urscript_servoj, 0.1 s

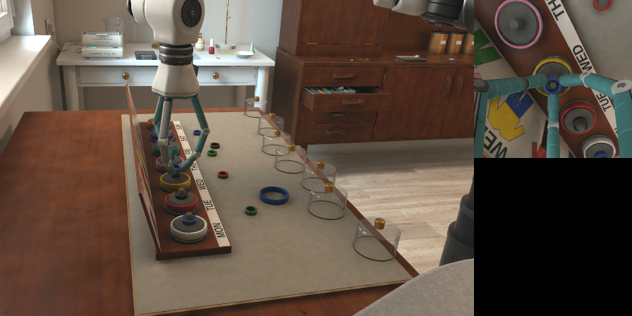R joints 109 43 -119 66 -73 75 98, 673 -300 66, 0 0 -100, -20 98 0, 18, tips 0 -15 198, 13 8 199, -13 8 199. Torso joints 266. Base. Camera 1024 429 438, -52 -76 -40, -84 54 6
servoj([1.8997, 0.7431, -2.0815, 1.1542, -1.2772, 1.3080, 1.7054])
rq_move(229)
set_thumb([0.000, -0.015, 0.198])
set_index([0.013, 0.008, 0.199])
set_middle([-0.013, 0.008, 0.199])
set_torso([0.266])
set_base([0.000, 0.000, 0.0000])

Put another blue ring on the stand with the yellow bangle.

servoj([1.8847, 0.7427, -2.0821, 1.1528, -1.2820, 1.2922, 1.7062])
rq_move(251)
set_thumb([0.000, -0.004, 0.195])
set_index([-0.004, 0.000, 0.192])
set_middle([0.004, -0.001, 0.192])
set_base([0.000, 0.000, -0.0001])
